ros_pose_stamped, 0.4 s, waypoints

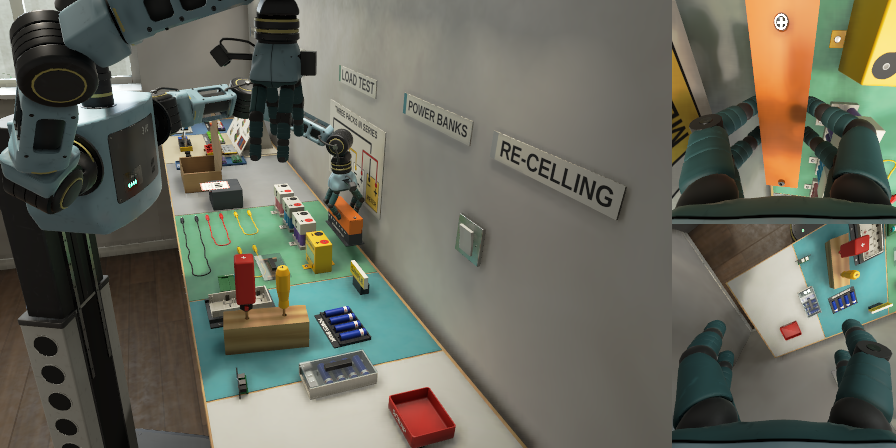R 482 -279 557, 0 0 -100, 0 100 0, 112, tips 19 -66 131, 19 66 131, -19 66 131, -19 -66 131. L 532 453 129, 10 4 -99, -90 -43 -11, 35, tips 19 25 130, 19 -26 131, -19 -26 131, -19 25 130. Base. Camera 630 -996 762, -8 90 -42, 99 10 3
right_pose: {position: {x: 0.4821, y: -0.2788, z: 0.5571}, orientation: {x: 0.000, y: -1.000, z: 0.001, w: 0.001}}
right_gripper: {position: 0.1117}
right_thumb: {thumb_x: 0.0186, thumb_y: -0.0659, thumb_z: 0.1312}
right_index: {index_x: 0.0186, index_y: 0.0657, index_z: 0.1312}
right_middle: {middle_x: -0.0186, middle_y: 0.0657, middle_z: 0.1312}
right_ring: {ring_x: -0.0186, ring_y: -0.0657, ring_z: 0.1312}
left_pose: {position: {x: 0.5322, y: 0.4529, z: 0.1294}, orientation: {x: -0.844, y: 0.533, z: -0.031, w: 0.043}}
left_gripper: {position: 0.0351}
left_thumb: {thumb_x: 0.0186, thumb_y: 0.0252, thumb_z: 0.1300}
left_index: {index_x: 0.0186, index_y: -0.0261, index_z: 0.1307}
left_middle: {middle_x: -0.0186, middle_y: -0.0262, middle_z: 0.1308}
left_ring: {ring_x: -0.0186, ring_y: 0.0252, ring_z: 0.1303}
base: {forward: 0.0000, left: 0.0000, turn_left: 0.000}

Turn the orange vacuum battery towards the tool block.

right_pose: {position: {x: 0.4823, y: -0.2789, z: 0.5569}, orientation: {x: 0.000, y: -1.000, z: 0.000, w: 0.001}}
left_pose: {position: {x: 0.5299, y: 0.4356, z: 0.1928}, orientation: {x: -0.862, y: 0.504, z: -0.029, w: 0.043}}
left_gripper: {position: 0.0201}
left_thumb: {thumb_x: 0.0186, thumb_y: -0.0039, thumb_z: 0.1170}
left_index: {index_x: 0.0186, index_y: 0.0179, index_z: 0.1057}
left_middle: {middle_x: -0.0186, middle_y: 0.0178, middle_z: 0.1058}
left_ring: {ring_x: -0.0186, ring_y: -0.0175, ring_z: 0.1063}
base: {forward: -0.0001, left: 0.0001, turn_left: 0.000}
